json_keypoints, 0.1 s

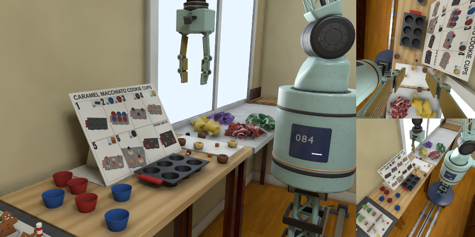R 197 -417 303, -3 -1 -100, 0 -100 1, 70. Base. Camera 1216 133 397, -84 -50 -21, -52 85 2
{"arm": {"points": [201.4, -415.2, 423.2, 197.2, -371.5, 302.7, 197.2, -461.8, 303.8]}, "base": [0.0, 0.0, 0.000]}

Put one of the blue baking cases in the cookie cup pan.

{"arm": {"points": [259.9, -412.4, 429.2, 259.7, -367.6, 309.1, 259.8, -457.9, 309.4]}}
